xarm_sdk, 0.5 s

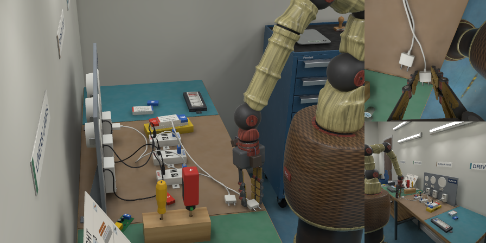R 386 159 23, -5 13 -99, -96 -29 1, 34. Base. Camera 832 1417 982, -16 -87 -46, -98 18 0
arm.set_servo_cartesian([386.5, 158.8, 23.5, 179.4, 8.2, -73.0])
arm.set_gripper_position(221)
base.move(0.0, 0.0, 0.0)

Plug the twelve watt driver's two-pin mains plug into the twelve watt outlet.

arm.set_servo_cartesian([388.5, 159.4, 21.7, 179.9, 8.4, -72.9])
arm.set_gripper_position(0)
base.move(0.0, 0.1, 0.0)
